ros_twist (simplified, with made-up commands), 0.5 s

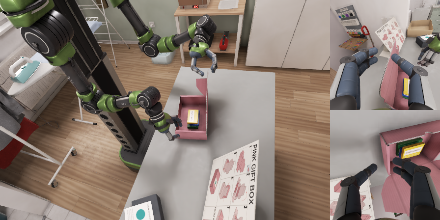R 473 -227 1003, 35 29 -89, -16 96 25, 35, tips 0 -26 146, 12 25 146, -12 25 146. L 577 -27 1205, 47 -84 -26, -87 -41 -27, 30, tips 0 23 145, 12 -24 146, -12 -24 146. Base. Camera 710 -647 1769, -34 53 -78, 93 31 -19

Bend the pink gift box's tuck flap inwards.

right_twist: {linear: {x: 0.002, y: 0.003, z: -0.007}, angular: {x: -0.01, y: 0.01, z: 0.04}}
right_gripper: {position: 0.034}
right_thumb: {thumb_x: 0.000, thumb_y: 0.000, thumb_z: 0.000}
right_index: {index_x: 0.000, index_y: 0.000, index_z: 0.000}
right_middle: {middle_x: 0.000, middle_y: 0.000, middle_z: 0.000}
left_twist: {linear: {x: -0.001, y: -0.004, z: -0.005}, angular: {x: 0.01, y: 0.03, z: 0.00}}
left_gripper: {position: 0.029}
left_thumb: {thumb_x: 0.000, thumb_y: 0.000, thumb_z: 0.000}
left_index: {index_x: 0.000, index_y: 0.000, index_z: 0.000}
left_middle: {middle_x: 0.000, middle_y: 0.003, middle_z: 0.000}
cmd_vel: {linear: {x: 0.000, y: 0.000}, angular: {z: 0.000}}
